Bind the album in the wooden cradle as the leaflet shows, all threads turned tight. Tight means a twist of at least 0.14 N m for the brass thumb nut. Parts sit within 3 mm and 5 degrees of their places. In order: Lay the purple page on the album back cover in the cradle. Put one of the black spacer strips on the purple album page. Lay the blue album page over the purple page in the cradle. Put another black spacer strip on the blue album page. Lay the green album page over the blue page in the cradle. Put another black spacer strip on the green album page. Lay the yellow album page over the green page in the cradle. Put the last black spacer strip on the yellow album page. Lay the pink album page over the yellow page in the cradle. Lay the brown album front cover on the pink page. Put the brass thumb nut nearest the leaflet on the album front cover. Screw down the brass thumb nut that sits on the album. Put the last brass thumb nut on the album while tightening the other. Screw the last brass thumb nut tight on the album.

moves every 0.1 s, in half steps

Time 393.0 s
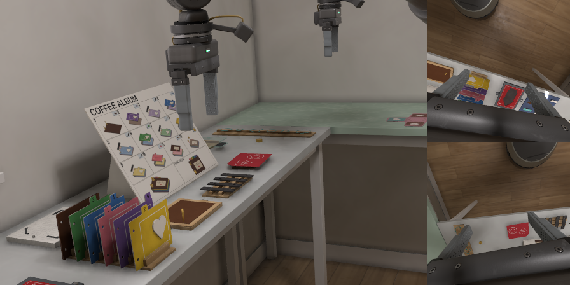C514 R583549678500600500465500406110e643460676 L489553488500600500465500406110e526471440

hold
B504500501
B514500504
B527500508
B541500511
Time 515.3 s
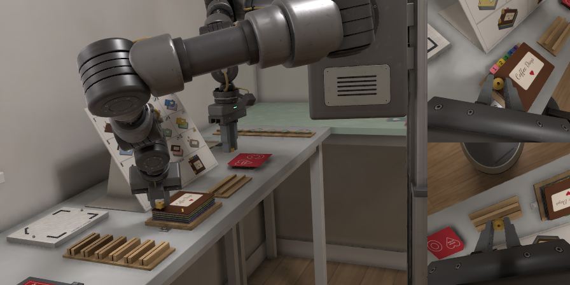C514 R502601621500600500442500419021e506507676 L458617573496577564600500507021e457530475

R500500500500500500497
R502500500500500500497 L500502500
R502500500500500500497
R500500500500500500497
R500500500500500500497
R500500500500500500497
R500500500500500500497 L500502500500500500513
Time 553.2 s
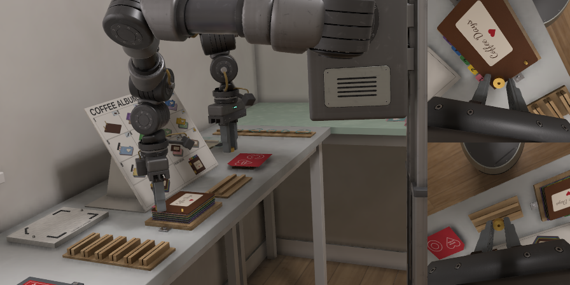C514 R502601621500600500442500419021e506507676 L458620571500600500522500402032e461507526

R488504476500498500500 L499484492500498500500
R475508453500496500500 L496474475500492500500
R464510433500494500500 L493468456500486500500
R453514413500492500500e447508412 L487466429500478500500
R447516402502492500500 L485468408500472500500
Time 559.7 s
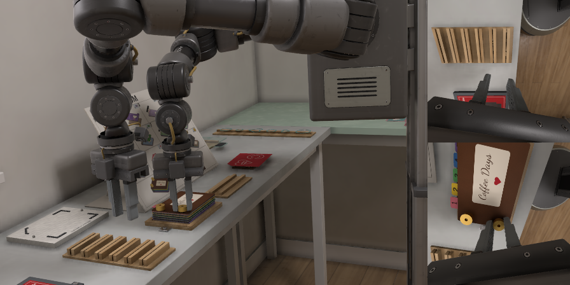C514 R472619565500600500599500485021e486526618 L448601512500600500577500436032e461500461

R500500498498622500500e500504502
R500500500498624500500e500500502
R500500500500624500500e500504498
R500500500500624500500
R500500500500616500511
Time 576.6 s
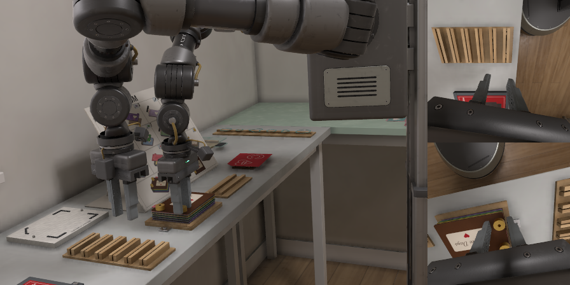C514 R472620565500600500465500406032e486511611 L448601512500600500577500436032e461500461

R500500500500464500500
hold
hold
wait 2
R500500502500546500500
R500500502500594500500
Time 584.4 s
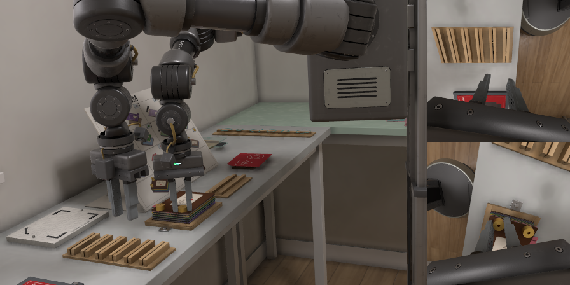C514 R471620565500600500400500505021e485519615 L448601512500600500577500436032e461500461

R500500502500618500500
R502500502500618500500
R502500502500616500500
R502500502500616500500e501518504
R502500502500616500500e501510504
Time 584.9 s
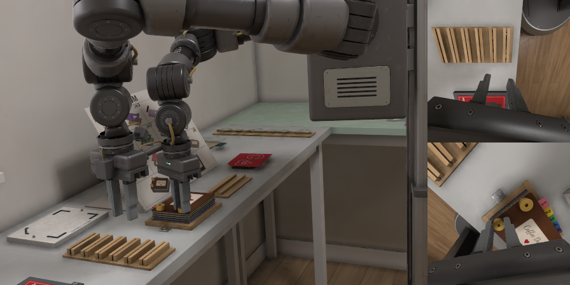C514 R471620565500600500448500586021e486526618 L448601512500600500577500436032e461500461

R502498502500616500500e500500500
R502500502500618498500e500502500
R502498500500618498500e500496498
R502500500500618500500e500502498
R500498500500618500500e500496500
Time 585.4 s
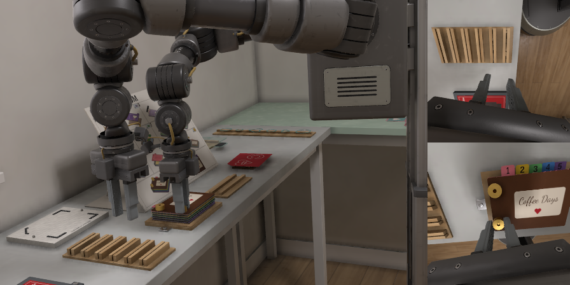C514 R472620565500600500542500591020e486527618 L448601512500600500577500436032e461500461

R500500502500620500500e500500500
R500500502500618500500e499498496
R500498502500618500500e500502502
R502498502500618500500e500498502
R502498500500620500500e500500500
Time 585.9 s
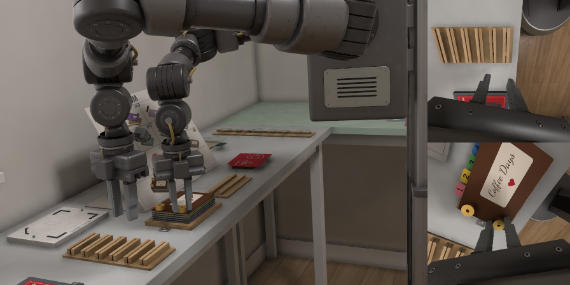C514 R471620565499600500599501516021e486527619 L448602512500600500577500436032e461501461

R502500500500620498500e500496498
R502500498500618498500e501504496
R502500500500618500500e500498500
R502500500500618500500e500502500
R500500500500614500500
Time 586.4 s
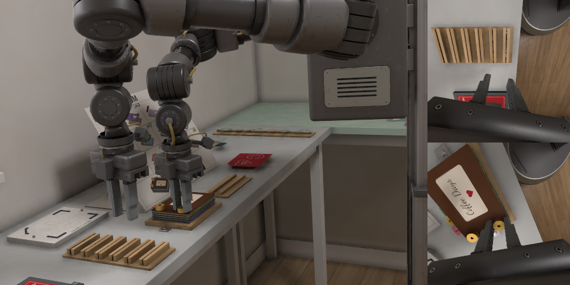C514 R472620565500600500568500427021e486526618 L448601512500600500577500436032e461500461

R500498500500594500500
R500500500500566500500
R500500500498538500500e499498504
R500500500500522500500
hold
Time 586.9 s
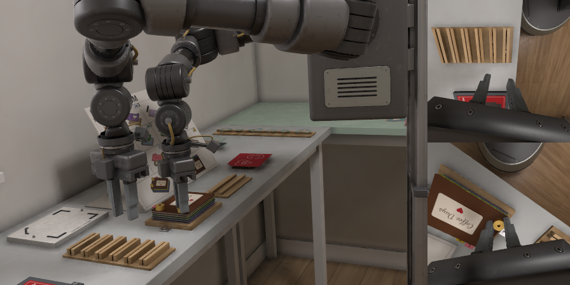C514 R472620565500600500532500405020e486528619 L448601512500600500577500436032e461500461

hold
hold
R500500500500502500512
hold
hold
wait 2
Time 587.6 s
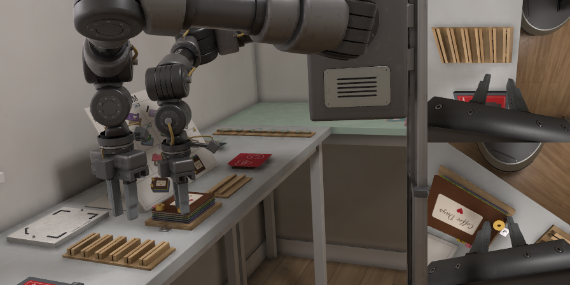C514 R471620565500600500531500405032e486528618 L448601512500600500577500436032e461500461

hold
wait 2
R502492502
R503482507500496500538
R509470518500490500500e498464522
R519462533500484500500e497444532
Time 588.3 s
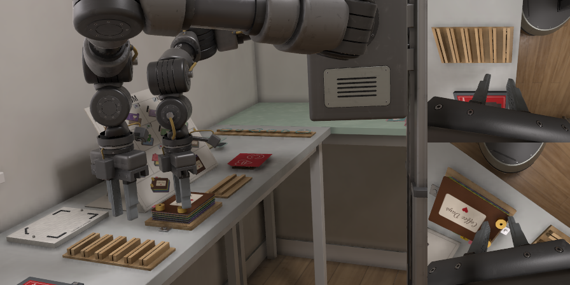C514 R473616567500600500535500406044e486526620 L448601512500600500577500436032e461500461

R530456553500476500500e501438557 Le500498500
R539454569500468500500e504446574
R546454580500462500500
R549456585500460500500
R549456587500460498500e521444582
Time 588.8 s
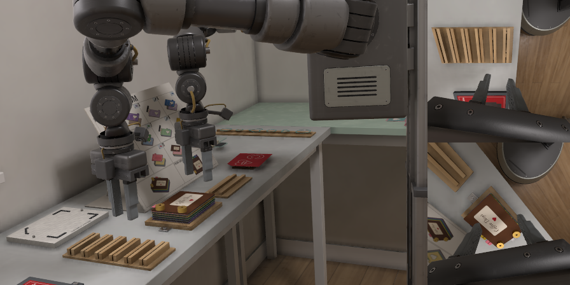C514 R483605584499600500560500420070e487513637 L448601512500600500577500436032e461500461

R547458585500460498500e526432575
R544460578500462498500e529438570
R540468567500468500500
R528474549500476500500
R519484533500484500500
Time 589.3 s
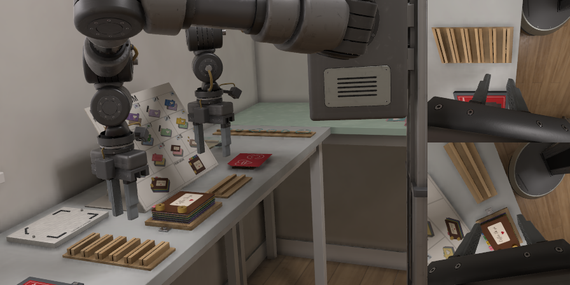C514 R492597600499600499579500439070e494501654 L448601512500600500577500436032e461500461

hold
R501498504
hold
hold
hold
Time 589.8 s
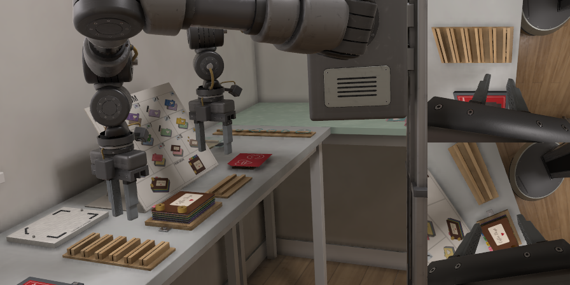C514 R493596601500600499580500440070e495500656 L448601512500600500577500436032e461500461

hold
hold
hold
hold
hold
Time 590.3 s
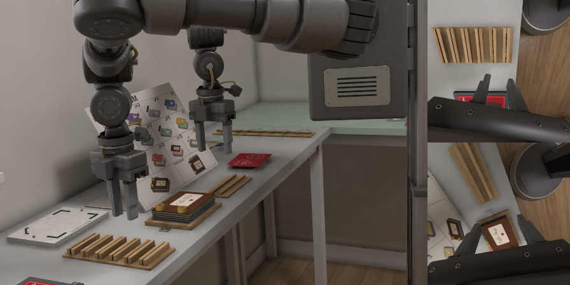C514 R493596601500600500580500440070e495500656 L448601512500600500577500436032e461500461

hold
hold
hold
hold
hold
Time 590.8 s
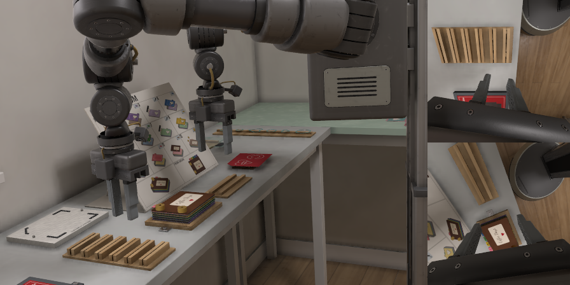C514 R493596601500600499580500440070e495500656 L448601512500600500577500436032e461500461

done
